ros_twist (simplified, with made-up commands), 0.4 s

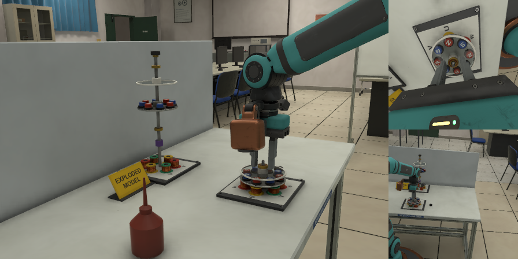R 464 -95 71, 0 0 -100, -100 -2 0, 33. Camera 152 695 358, 53 -82 -23, -84 -54 -2

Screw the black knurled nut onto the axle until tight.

twist: {linear: {x: 0.001, y: -0.028, z: 0.035}, angular: {x: 0.00, y: 0.00, z: 0.12}}
gripper: {position: 0.033}
